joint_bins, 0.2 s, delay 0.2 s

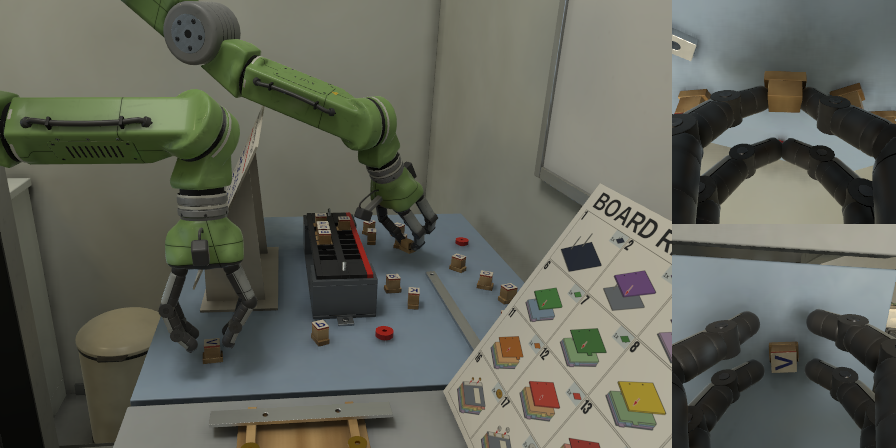R joints 3 -36 33 93 134 109 -43, 321 -257 51, 1 -18 -98, -100 -8 1, 29, tips 18 -22 146, 18 22 147, -18 22 147, -18 -22 147. L joints -24 34 8 31 -10 -68 -3, 659 55 51, 43 26 -87, -53 85 -1, 15, tips 18 15 146, 18 -15 146, -18 -7 143, -18 5 142. Torso joints 831. Base. Camera 405 -883 434, 11 93 -36, 99 -11 2

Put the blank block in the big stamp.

128 128 129 128 127 129 127 57 128 128 128 128 128 128 128 128 128 128 128 128 111 118 142 137 148 74 207 2 128 131 129 128 124 130 128 124 130 128 131 130 127 128 128 128
